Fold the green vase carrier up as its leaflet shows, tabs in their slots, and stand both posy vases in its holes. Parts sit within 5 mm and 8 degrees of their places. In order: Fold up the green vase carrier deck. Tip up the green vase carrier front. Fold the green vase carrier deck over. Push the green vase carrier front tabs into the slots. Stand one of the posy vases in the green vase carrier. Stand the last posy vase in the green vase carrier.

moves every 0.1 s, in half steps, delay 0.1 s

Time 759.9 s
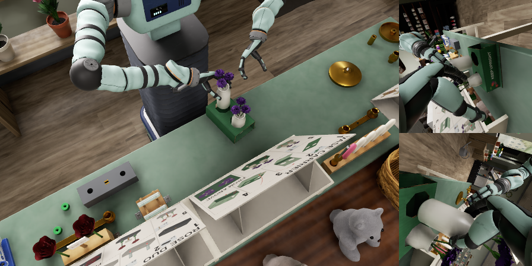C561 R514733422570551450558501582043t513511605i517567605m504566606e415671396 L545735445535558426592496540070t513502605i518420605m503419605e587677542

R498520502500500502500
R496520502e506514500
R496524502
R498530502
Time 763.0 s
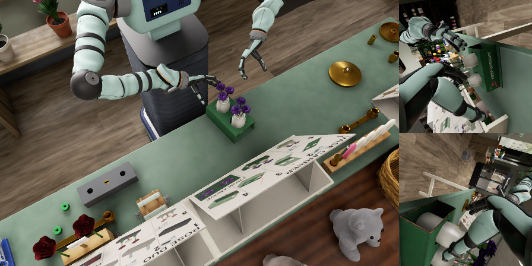C561 R502746431569553450558502582081t512490603i518589604m503590606e411683396 L545735446535558426592496540070t513502605i518420605m503419605e587678542

R414466504e412468504
R416466496e406466512
R446478495e438478511
Re478494504
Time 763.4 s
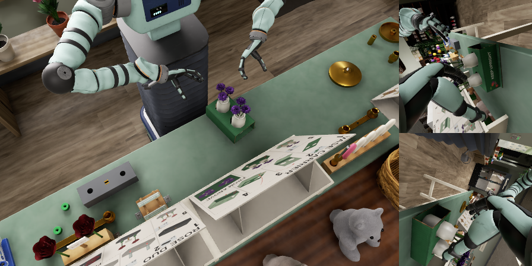C561 R484739432569553450558501581081t512490603i518589604m503590606e393676397 L545735445535558426592496540070t513502605i518420605m503419605e587677542

hold
hold
hold
hold
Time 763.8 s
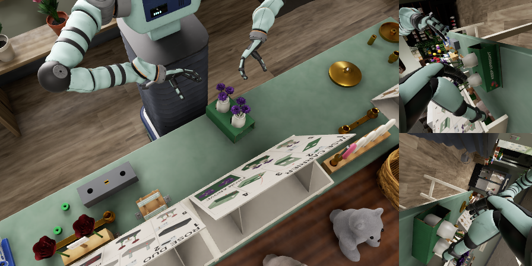C561 R484739431569553450558502582081t512490603i518589604m503590606e390675398 L545735445535558426592496540070t513502605i518420605m503419605e587678542

hold
hold
hold
hold
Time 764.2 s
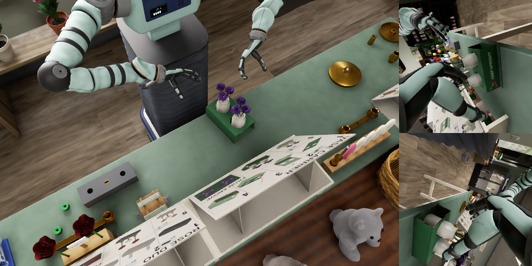C561 R484739431569553450558502582081t512490603i518589604m503590606e390675398 L545735445535558426592496540070t513502605i518420605m503419605e587678542

hold
hold
hold
hold
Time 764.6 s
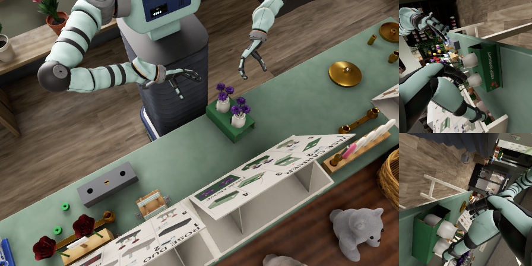C561 R484739431569553450558502582081t512490603i518589604m503590606e390675398 L545735445535558426592496540070t513502605i518420605m503419605e587678542

hold
hold
hold
hold
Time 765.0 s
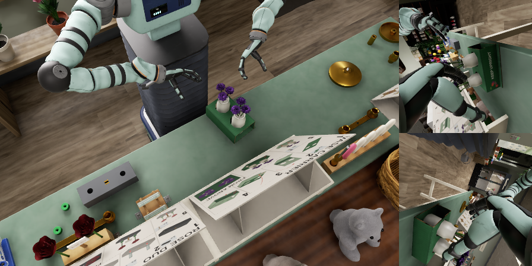C561 R484739431569553450558502582081t512490603i518589604m503590606e390675398 L545735445535558426592496540070t513502605i518420605m503419605e587678542

done
